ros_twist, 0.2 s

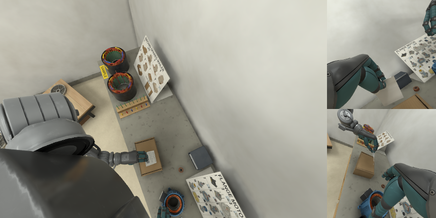R 31 -159 240, 6 6 -100, 64 76 8, 96, tips 15 -12 123, 21 106 124, 4 106 126, -13 107 122. L 118 120 193, 57 -37 -73, -67 29 -68, 0, tips 15 -41 123, 21 -52 125, 4 -53 125, -12 -50 121. Base. Head 55 69. Camera 192 46 1028, 21 30 -93, 82 -57 0

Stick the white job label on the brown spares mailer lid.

right_twist: {linear: {x: 0.000, y: 0.000, z: 0.000}, angular: {x: 0.00, y: 0.00, z: 0.00}}
right_gripper: {position: 0.096}
right_thumb: {thumb_x: 0.000, thumb_y: 0.000, thumb_z: 0.000}
right_index: {index_x: 0.000, index_y: 0.000, index_z: 0.000}
right_middle: {middle_x: 0.000, middle_y: 0.000, middle_z: 0.000}
right_ring: {ring_x: 0.000, ring_y: 0.000, ring_z: 0.000}
left_twist: {linear: {x: 0.005, y: 0.000, z: -0.002}, angular: {x: 0.01, y: -0.02, z: 0.01}}
left_gripper: {position: 0.000}
left_thumb: {thumb_x: 0.000, thumb_y: 0.000, thumb_z: 0.000}
left_index: {index_x: 0.000, index_y: 0.000, index_z: 0.000}
left_middle: {middle_x: 0.000, middle_y: 0.000, middle_z: 0.000}
left_ring: {ring_x: 0.000, ring_y: 0.000, ring_z: 0.000}
cmd_vel: {linear: {x: 0.000, y: 0.000}, angular: {z: 0.00}}
head: {pan: 0.00, tilt: 0.00}
